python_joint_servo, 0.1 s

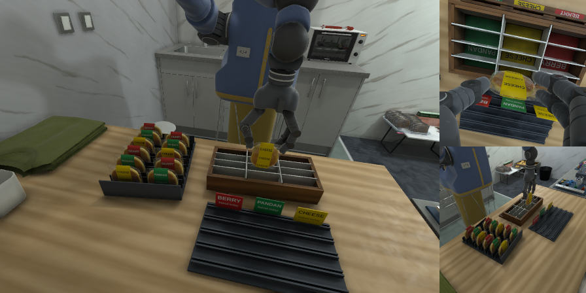R joints 120 5 -112 104 -65 25 81, 655 149 180, -1 -1 -100, -31 95 -1, 68, tips 0 -46 176, 15 41 177, -15 48 178. Torso joints 603. Base. Camera 1167 160 503, -79 -23 -57, -31 95 5
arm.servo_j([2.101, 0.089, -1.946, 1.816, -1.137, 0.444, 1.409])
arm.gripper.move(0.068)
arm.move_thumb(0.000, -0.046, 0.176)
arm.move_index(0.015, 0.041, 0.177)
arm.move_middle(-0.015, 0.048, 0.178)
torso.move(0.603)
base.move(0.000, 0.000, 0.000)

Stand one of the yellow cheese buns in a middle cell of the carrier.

arm.servo_j([2.076, 0.076, -1.951, 1.809, -1.126, 0.404, 1.425])
arm.gripper.move(0.052)
arm.move_thumb(0.000, -0.041, 0.176)
arm.move_middle(-0.015, 0.040, 0.178)
